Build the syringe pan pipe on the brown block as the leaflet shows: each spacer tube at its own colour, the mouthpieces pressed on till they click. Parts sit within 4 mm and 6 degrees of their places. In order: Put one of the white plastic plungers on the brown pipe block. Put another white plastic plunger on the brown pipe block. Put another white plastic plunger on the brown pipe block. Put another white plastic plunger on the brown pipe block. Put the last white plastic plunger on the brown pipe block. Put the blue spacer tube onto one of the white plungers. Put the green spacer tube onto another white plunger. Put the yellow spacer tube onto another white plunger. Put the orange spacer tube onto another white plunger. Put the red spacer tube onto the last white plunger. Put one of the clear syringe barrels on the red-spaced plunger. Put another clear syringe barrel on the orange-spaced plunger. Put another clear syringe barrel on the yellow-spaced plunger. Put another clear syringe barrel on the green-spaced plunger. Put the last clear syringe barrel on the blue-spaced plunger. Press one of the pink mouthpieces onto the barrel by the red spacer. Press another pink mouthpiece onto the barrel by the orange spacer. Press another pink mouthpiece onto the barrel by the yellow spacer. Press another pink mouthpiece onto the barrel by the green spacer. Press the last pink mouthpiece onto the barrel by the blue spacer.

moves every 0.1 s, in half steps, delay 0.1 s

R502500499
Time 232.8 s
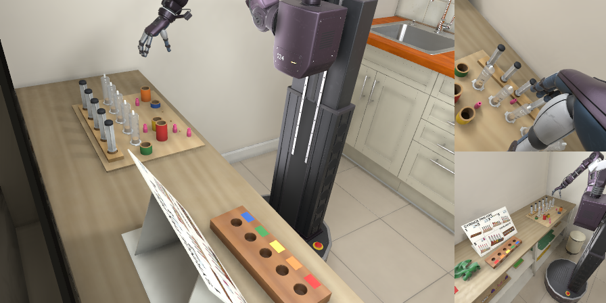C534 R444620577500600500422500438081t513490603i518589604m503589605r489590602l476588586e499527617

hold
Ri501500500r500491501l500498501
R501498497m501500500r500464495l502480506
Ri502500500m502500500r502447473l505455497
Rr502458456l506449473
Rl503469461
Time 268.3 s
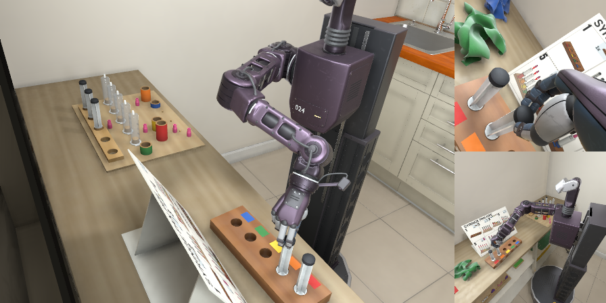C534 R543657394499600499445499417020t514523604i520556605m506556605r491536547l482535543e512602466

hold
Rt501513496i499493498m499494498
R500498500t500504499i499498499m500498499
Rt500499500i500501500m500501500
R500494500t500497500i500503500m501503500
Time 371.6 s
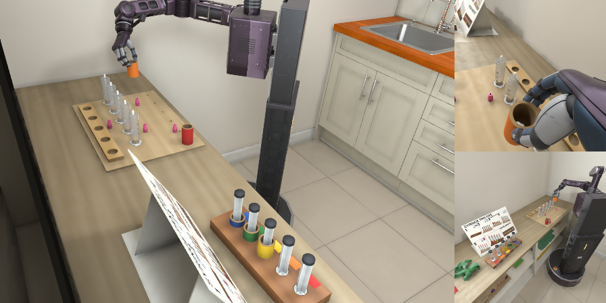C534 R417638594539590482458501409034t513516604i520563605m505562605r492535548l482534543e459600666

hold
B499501501
B496504508
B490512520
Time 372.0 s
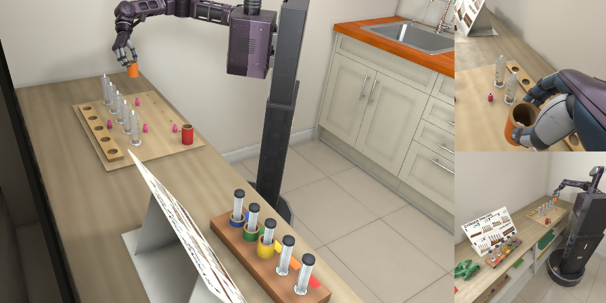C534 R417638594540590482458501409034t513516604i520563605m505562605r491535547l482535543e459600666

B483520534
B475527547
B469533559
B465537566
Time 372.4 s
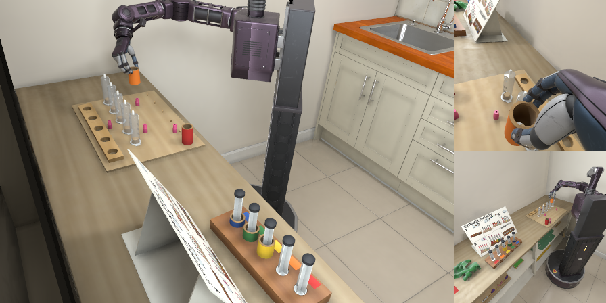C534 R423638573541590486466500406034t513516604i520563605m505562605r491535547l482535543e458600648

B463540571
B461540573
B462539571
B465537566
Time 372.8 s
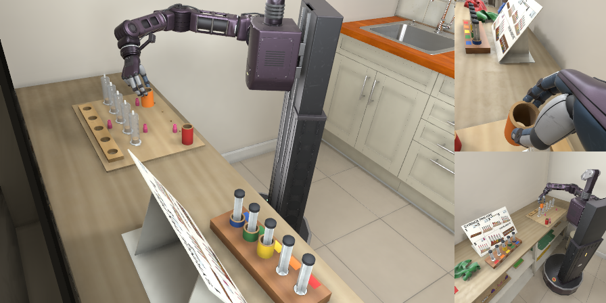C534 R447638524543590496490501401034t513516604i520563605m505562605r491535547l482535543e465600601

B470532558
B475527549
B482520535
B489512521
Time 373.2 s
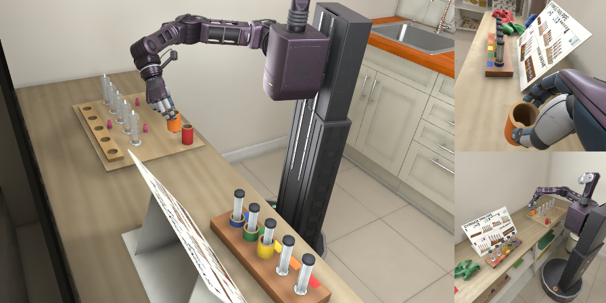C534 R469638496543590503505501400034t513516604i520563605m505562605r491535547l482535543e472600579

B497505510
B502507510
B503517522
B504529537
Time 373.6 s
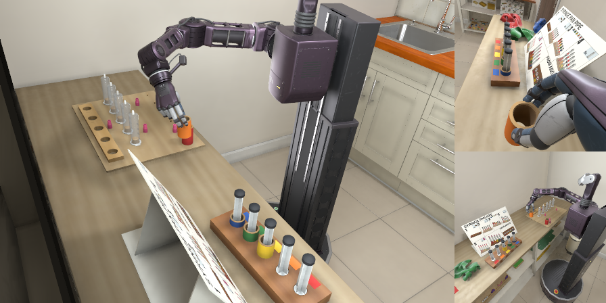C534 R475638489543590505510500400034t513516604i520563605m505562605r491535547l482535543e475600571

B505539550
B506547560
B506551567
B506555572
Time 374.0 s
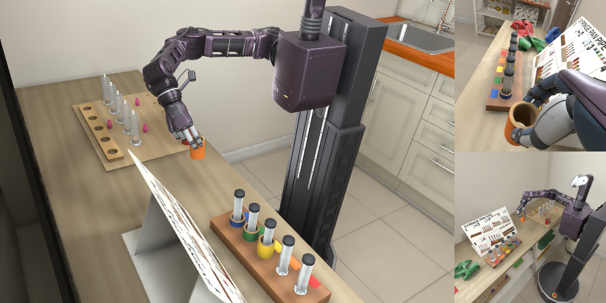C534 R489638458542590511524501403034t513516604i520563605m505562605r491535547l482535543e477600540

B506555572
B506554571
R504498501 B506549565
Rt500518496r500501500 B506543556
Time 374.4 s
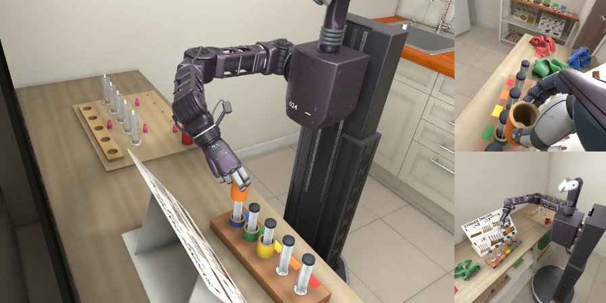C534 R518638417539590520545501411034t513516604i520563605m505562605r491535547l482535543e488600495

B505535546
B503526534
B502515520
hold
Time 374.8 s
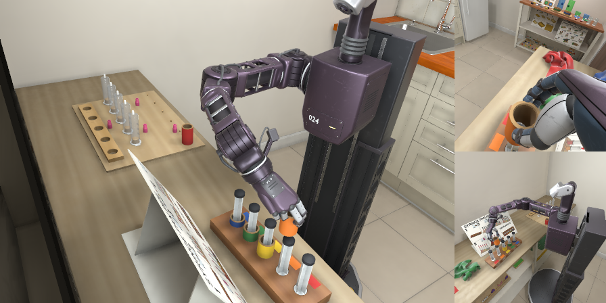C534 R544638393535590526558501418034t512516604i520562605m505562605r491536547l482535543e502600465

hold
hold
hold
hold
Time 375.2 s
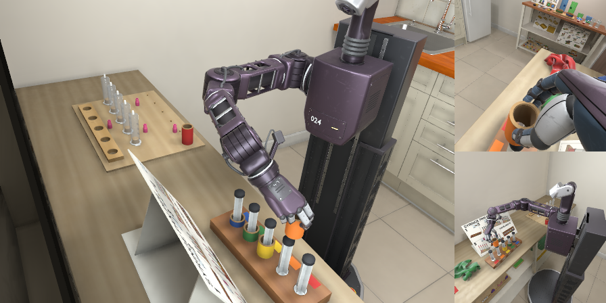C534 R544638394535590525558500419034t512516604i520562605m505562605r491536547l482535543e502600465

hold
hold
R495508504498500501500
R489518506496500501500
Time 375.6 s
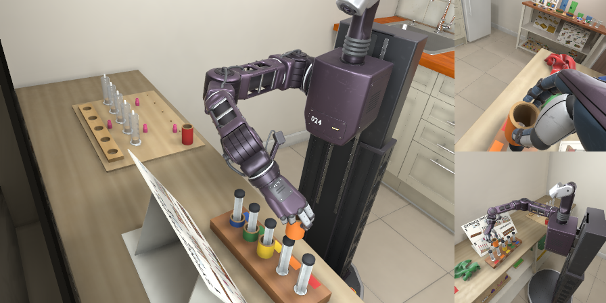C534 R544638393535590526558501419034t512516604i520562605m505562605r491536547l482535543e502600465

R489524506497500503500
R497526503
R503532501
R503540501
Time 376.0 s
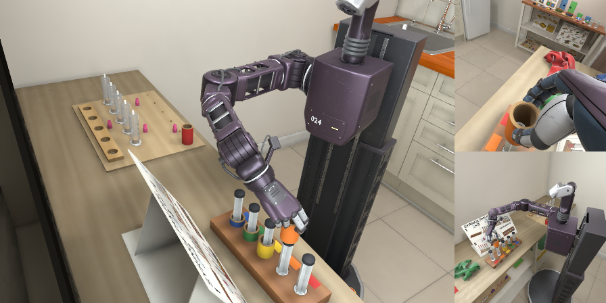C534 R542643394534591524558500419034t512516604i520562605m505562605r491536547l482535543e501603466

R503552501
R502564499
R503570501e503536501
R503570501e504536501
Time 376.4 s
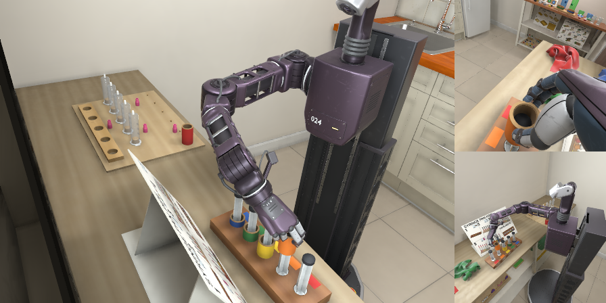C534 R542655394534591524558500419034t512516604i520562605m505562605r491536547l482535543e501612466

R503560501e507532495
R502550499
R502538499
R503524501
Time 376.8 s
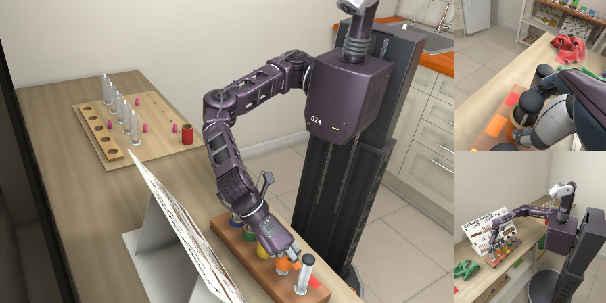C534 R542667394534591524558500419034t512516604i520562605m505562605r491536547l482535543e502616466

R503512501
Rt502518496m501491498
hold
hold
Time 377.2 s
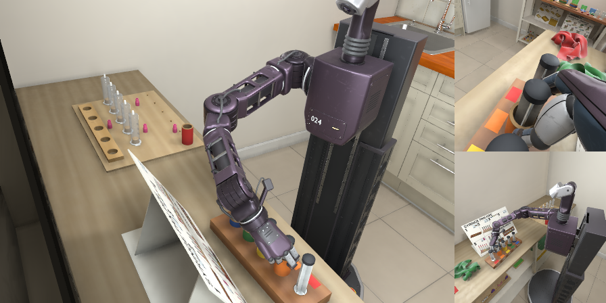C534 R542670394534591524558500419034t512516604i520562605m505562605r491536547l482535543e503619466

R502498499t501509499i499495500m499495499
R502496499t499500500i499500500m499500500
Rt500498500i500502500m499502500
R503492501t500497500i500504500m500504500
R503482501t500494500i500506500m500506500r500500501l500500501
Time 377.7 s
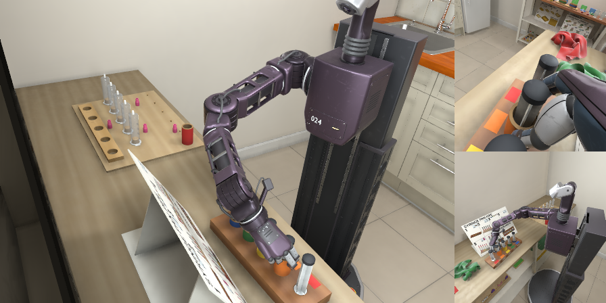C534 R542670394534591524558500419037t512514605i520564605m505563605r491536547l482535543e503619466

R503466501t500495500i500505500r500499504l501498502
R503444501t500497500r500499503l500498504
R503426501r500499505l500499503e491454505
R501408502r500500503e491442505
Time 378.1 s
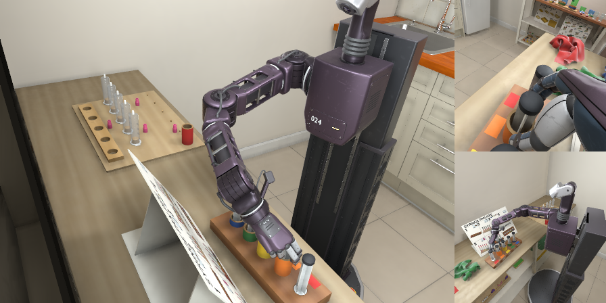C534 R542663394534591524558500419048t512509605i520569605m505569605r491535550l482533545e501615466

R498398505t500498500i500502500m500502500r500500503l500501503e493440505
R487400517e485446522
R473408533499502498500l500500501e474450535
R453434553499510498500r500499501l501500501e456464562
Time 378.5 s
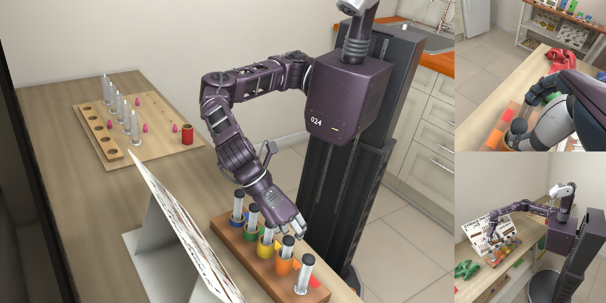C534 R540641396534591524558500418051t512507605i520571605m505571605r491535554l481534549e497600470

R437462569500518500500e446476583
R431490575502520499500e448490593
R428506578502518499500r500500501l500499501e453504595
R430514578502516499500e461510599
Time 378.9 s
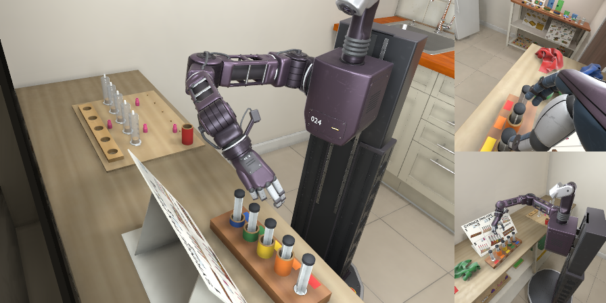C534 R528634408536591520549499413052t512507605i520571605m505571605r492534555l482534549e489597484

R430516578502516499500e468512596
R430518578502516499500e476508595
R432516577500516500500
R432516577500516500500
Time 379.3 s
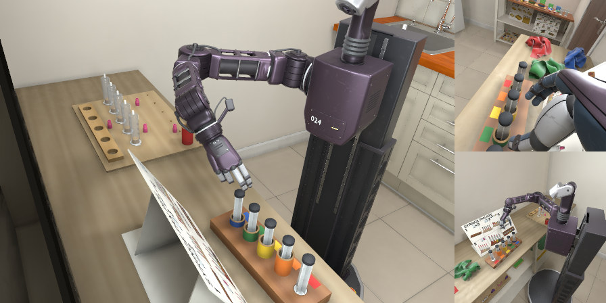C534 R511638426539591515536499407052t512507605i520571605m505571605r492534556l482533550e481600510

R430516578502516499500
R429516576502516499500
R429516576502516499500e506510583
R430516578500516500500e509504573
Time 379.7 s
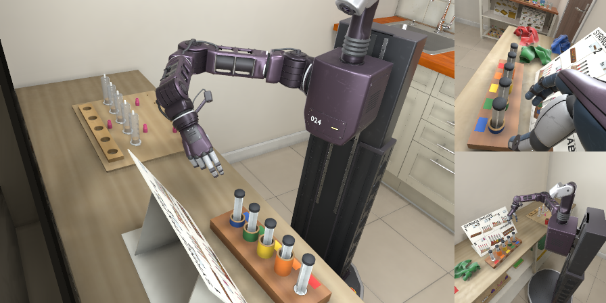C534 R496641442541590510525499403052t512507605i520572605m505571605r492534556l482533550e480603527

R428516578500516500500
R432514577502516499500
R431516575502516499500
R432526573502518499500
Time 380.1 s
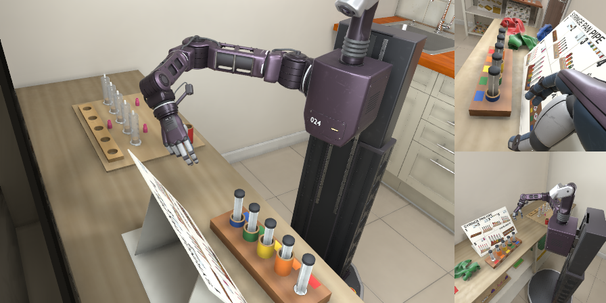C534 R482645456543590505515499401052t512507605i520572605m505571605r492534556l482533550e482605538

R439536566500518500500
R456550549
R474558528501504502500e503510508
R489552512
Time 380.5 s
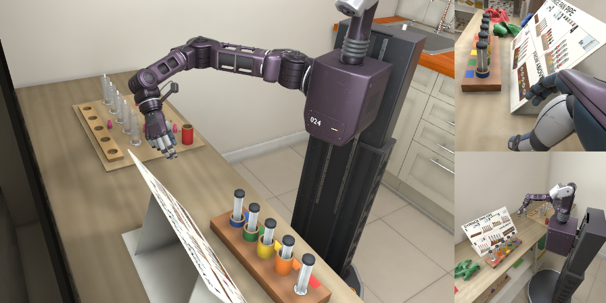C534 R469654471544590500503499400052t512507605i520572605m505571605r492534556l482533550e485609547

R499536503
hold
R502504499
hold
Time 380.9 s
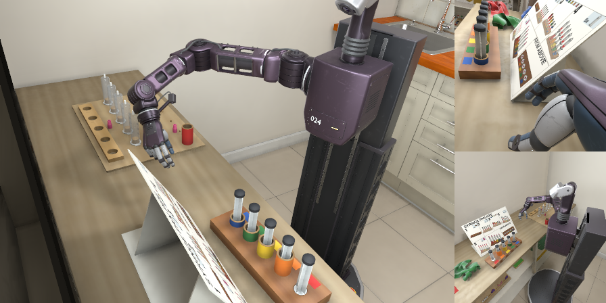C534 R468660472543590501503499400052t512507605i520572605m505571605r492534556l482533550e485610546

hold
B500500497
B500500487
B500500472
B500500458
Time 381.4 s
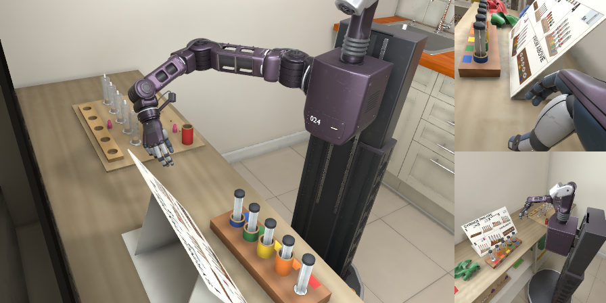C534 R467660475543590500500500400052t512507605i520572605m505571605r492534556l482533550e486610548

B501500446
B501501438
B501501431
B500500428
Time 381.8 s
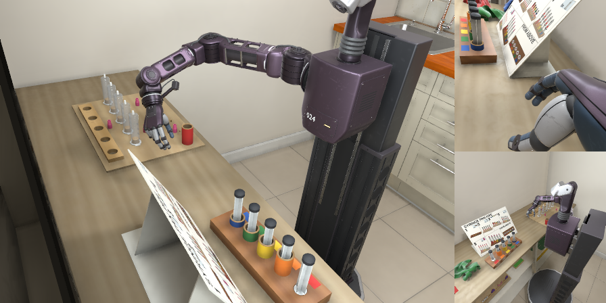C534 R463660501542590491481499402052t512507605i520572605m505571605r492534556l482533550e497610570

B500500428
B501500432
R503500497 B501501437
B500501447
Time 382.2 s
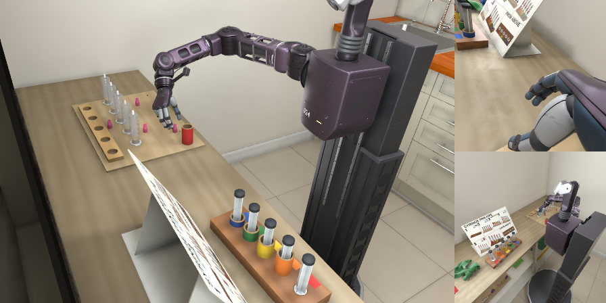C534 R465660527540590483463499407052t512507605i520572605m505571605r492534556l482533550e509610586

B500500458
B500500471
B500500486
hold
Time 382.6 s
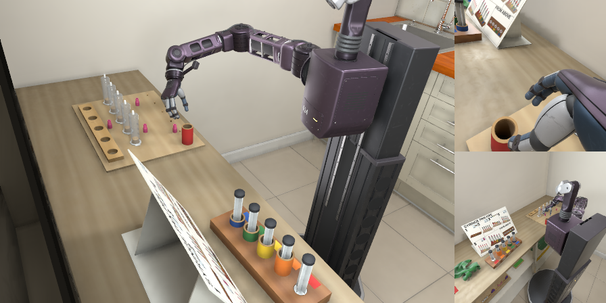C534 R469660542538590479452499412052t512507605i520572605m505571605r492534556l482533550e522610597

hold
hold
hold
R509510495t501502500i500498500m500499500
R516522492t501504500i500499500m500498500
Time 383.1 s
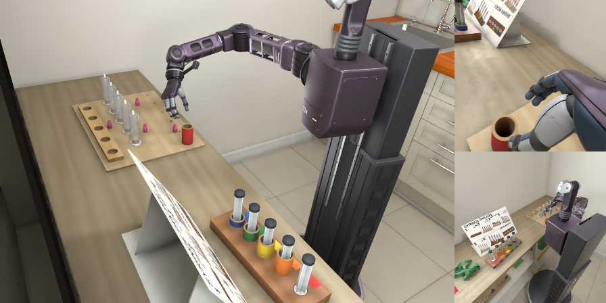C534 R469661541538590479452499412052t512507605i520571605m505571605r492534556l482533550e522610597

R524536489t501510500i500496500m500495500r500500498l500500498
R526544489t500504500i500498500m500498500r500500499l501500500
R520544491t500498500i500499500m500501500r500500501
R513540493t500504500i500495500m500495500r500500501l500500501
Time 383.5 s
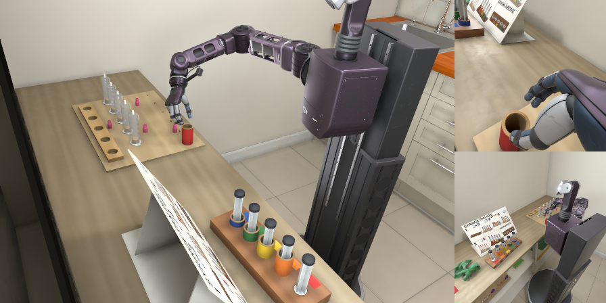C534 R473667540538590479452499412042t513514605i520568605m505568605r492534554l482533549e523612598

R505526496t500504500m500495500
R502514499i500495500m500495500
Rt500499500i500495500m501500500
Rt500503499i500498499m500498499
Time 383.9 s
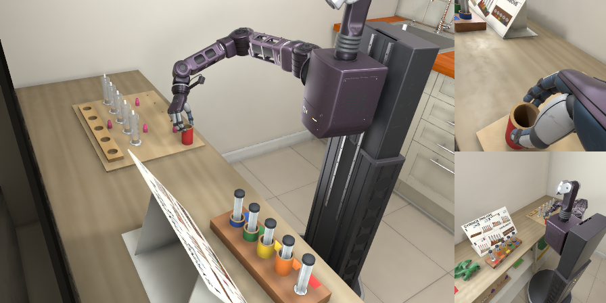C534 R474673539538590479452499412037t513515605i520564606m505565606r492534556l482533550e523613598

Rt500511498i500496499m500495498r500500498l501500499
Rt500515497i499495499m500494498l501500498
R501500497t500513498m500494499r500500497
R501492497i499494499l501500498
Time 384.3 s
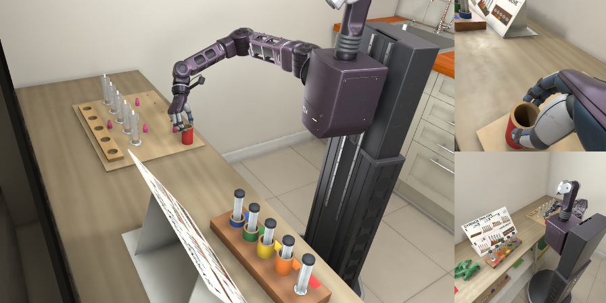C534 R474674539538590479452499412035t513516604i520563605m505564605r492534554l482533549e523614598

R501476497t501512498m500493499r500500498l501500498
R503454490r500500498
R508436476r500500498l500500498
R517432452500502500500
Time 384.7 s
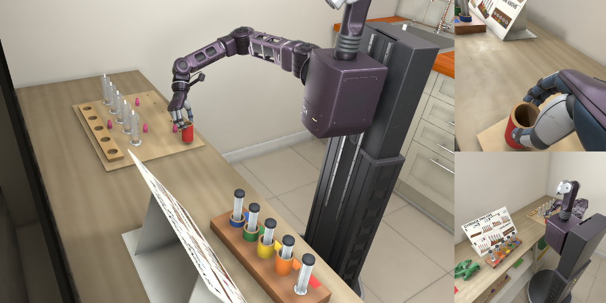C534 R474669539538590479452499412034t513516604i520563605m505564605r492534552l483533547e524612599

R527442425500504500500t501513497r500500498l500500498
R533458406500504500500t501515497i499493499m500492498r500500498e483482489
R534468397500504500500t501517497i499492499m500491498r500501498l500501498e472482480
R535472394500504500500t501517496m500491497e467484473
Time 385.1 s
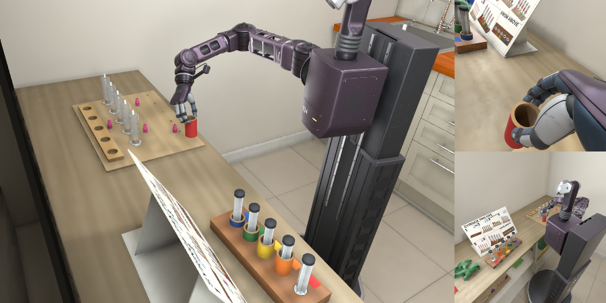C534 R479657525537590478450500413034t513516604i520563605m505563605r492534549l482533545e522609598

R537474394500506500500r500501499e463488466
R537474394i499491498r500501499l500501499e458482460
R536474396499504498500e456476452
R536474396499506498500
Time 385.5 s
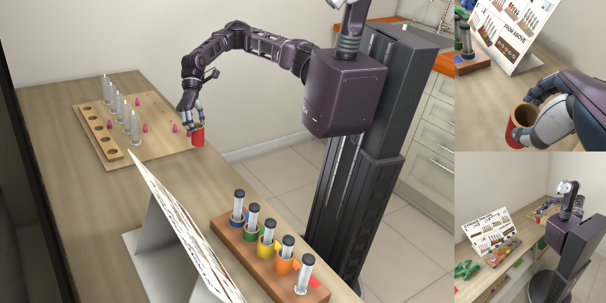C534 R486652503536590478448500415034t513517604i520563605m506563605r492535548l482534543e514605591

R537472396500506500500
R536472396498504501500t501518496i500492499r499501499l500501500
R536476396498504501500
R537474396500506500500
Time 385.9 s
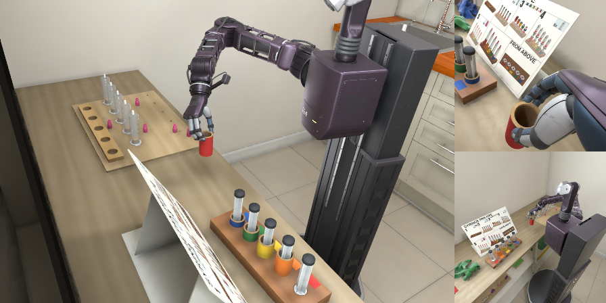C534 R493646482536590477445500416034t513516604i520562605m506563605r492535547l482535543e504599577

R536474396500506500500
R536474396500506500500
R537474396498506501500
R536474398498506501500e485474397
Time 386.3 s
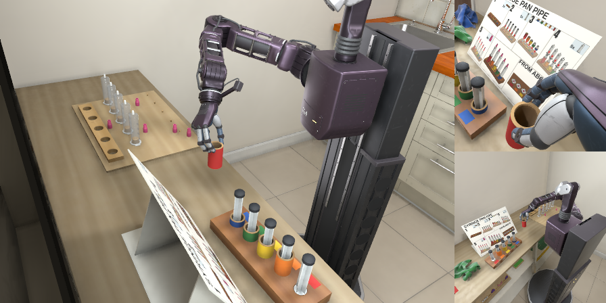C534 R501641460535590476442501418034t513516604i521562605m506563605r491536547l482535543e497593557

R537474396e492472394
R536474396500504500500
R537474394500506500500
R537472394498506501500
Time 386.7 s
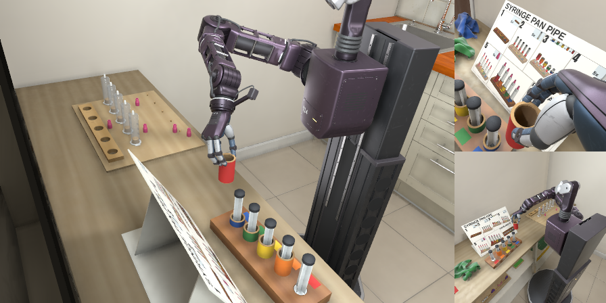C534 R508636439535590475440501420034t513516604i521562605m506563605r491536547l482535543e495588535

R536476398498506501500
R533482406e528486405
R528496416501504502500e528498416
R521510440e515524442
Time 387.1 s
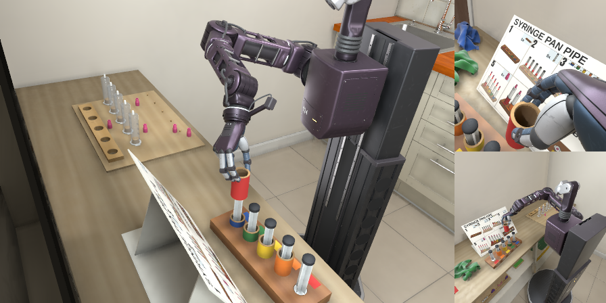C534 R516631415534590473437500422034t513516604i521562605m506563605r491536547l482535543e501586510

R511524471t502518496i498492498e500546470
R502522493498502501500e494540494
hold
hold
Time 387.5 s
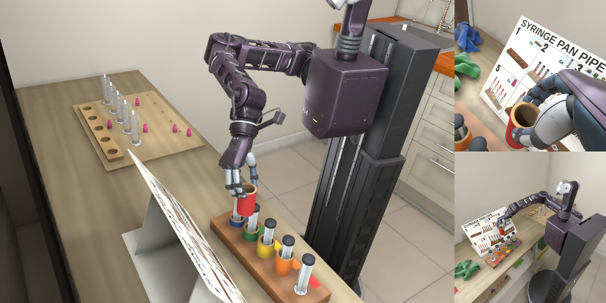C534 R518635409533590473436500423034t513516604i520562605m506563605r491536547l482535543e501592506

hold
hold
hold
hold
hold
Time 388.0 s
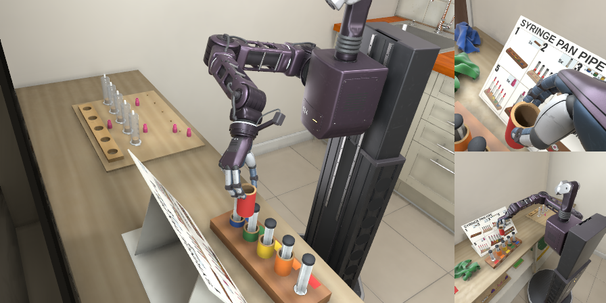C534 R518635410533590472436500423034t513516604i519562605m506563605r491536547l482535543e501593506

R501500502
hold
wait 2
B500500501
B500503510
